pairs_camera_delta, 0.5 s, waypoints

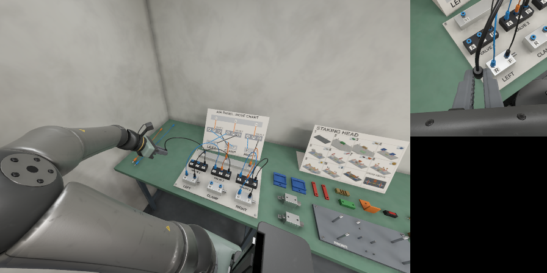R -197 72 652, 51 33 79, 61 50 -61, 11. Base. Head -67 39. Camera 730, 0 -78 -63

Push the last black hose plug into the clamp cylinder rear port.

position x=+17 y=+12 z=-11 rotation rx=-0.3 ry=+0.3 rz=+0.1 grip=-11 | base forward=+0 left=+0 turn_left=+0.0
